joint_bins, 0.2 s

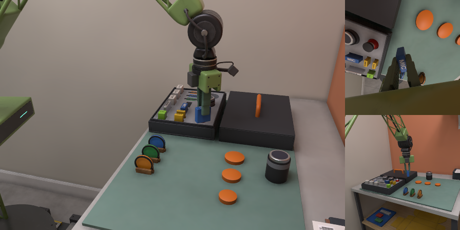R joints 6 38 98 0 44 -29, 871 -87 946, 0 0 -100, 40 -92 0, 17. Torso joints 586. Base. Camera 834 -883 1332, -6 90 -44, 100 6 -1

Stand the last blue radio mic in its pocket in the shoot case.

120 124 132 127 127 109 0 128 128 128 128
